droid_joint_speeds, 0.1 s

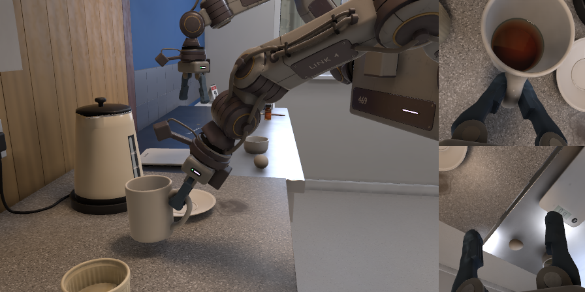R joints 147 4 -1 86 7 -60 140, 457 -257 223, 0 0 -100, 52 -85 0, 72. L joints 115 18 47 87 33 -2 138, 534 105 98, 49 -22 -85, -41 -91 0, 3. Torso joints 547. Base. Camera 585 680 348, -20 -94 -26, -98 20 0

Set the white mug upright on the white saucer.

[0.00, 0.00, 0.00, 0.00, 0.00, 0.00, 0.00, 0.00, 0.06, 0.02, 0.02, 0.03, 0.04, -0.04, 0.01, 1.00, 0.000, 0.000, 0.000, 0.00]
